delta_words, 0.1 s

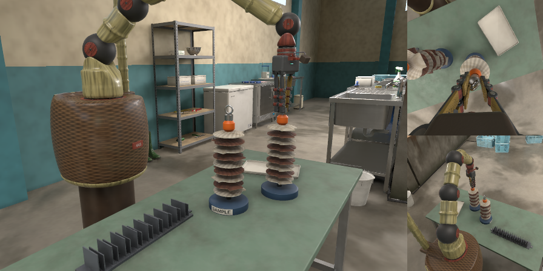R 287 152 1058, 0 100 1, 81 0 59, 26. Base. Camera 490, 0 24 97, 100 2 0

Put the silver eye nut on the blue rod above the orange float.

R down 2 close 10 B500500500
